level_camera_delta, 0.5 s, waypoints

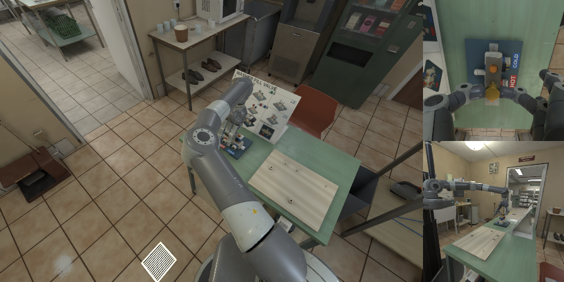R 127 760 680, 0 100 0, -66 0 -75, 20, tips 0 -25 158, 30 95 176, 0 19 160, -30 100 175. Base. Camera 878, 0 78 62, 100 0 0

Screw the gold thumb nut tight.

R498470497500496500527t500486502i500515493m500516501r500513492 B500500500
